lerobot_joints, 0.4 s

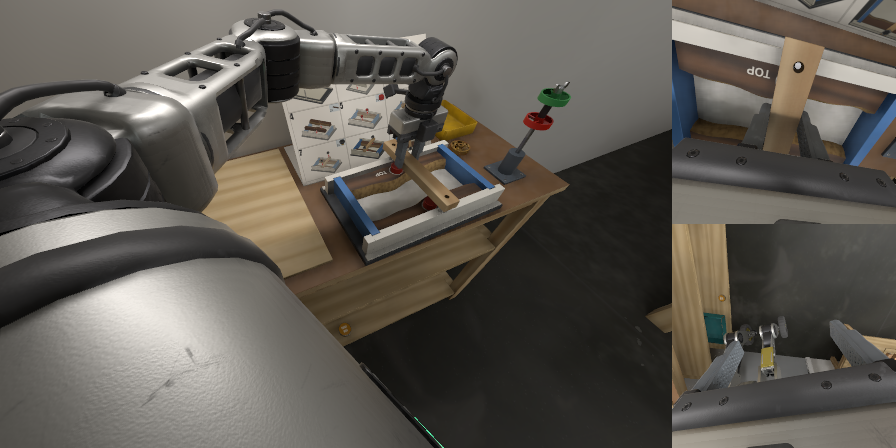R joints -27 126 32 117 -61 76 -138, 371 -282 261, 0 0 -100, 0 -100 0, 110. L joints 85 38 -94 63 -90 82 95, 563 288 102, 0 0 -100, 94 -34 0, 33. Torso joints 420. Base. Head 45 52. Camera 93 54 486, 43 44 -79, 71 -70 0
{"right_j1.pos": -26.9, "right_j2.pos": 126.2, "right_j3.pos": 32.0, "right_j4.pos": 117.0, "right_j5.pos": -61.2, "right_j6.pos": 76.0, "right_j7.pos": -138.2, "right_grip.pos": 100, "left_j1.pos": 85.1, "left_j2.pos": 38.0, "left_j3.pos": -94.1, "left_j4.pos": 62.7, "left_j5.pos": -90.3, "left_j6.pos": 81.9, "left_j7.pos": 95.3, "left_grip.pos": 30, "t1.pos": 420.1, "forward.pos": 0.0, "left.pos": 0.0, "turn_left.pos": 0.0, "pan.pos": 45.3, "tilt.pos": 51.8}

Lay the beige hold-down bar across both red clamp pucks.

{"right_j1.pos": -26.9, "right_j2.pos": 126.2, "right_j3.pos": 32.0, "right_j4.pos": 117.0, "right_j5.pos": -61.2, "right_j6.pos": 76.0, "right_j7.pos": -138.2, "right_grip.pos": 100, "left_j1.pos": 84.4, "left_j2.pos": 37.8, "left_j3.pos": -94.2, "left_j4.pos": 62.4, "left_j5.pos": -90.5, "left_j6.pos": 81.2, "left_j7.pos": 95.1, "left_grip.pos": 0, "t1.pos": 420.1, "forward.pos": 0.0, "left.pos": 0.0, "turn_left.pos": 0.0, "pan.pos": 45.3, "tilt.pos": 51.8}
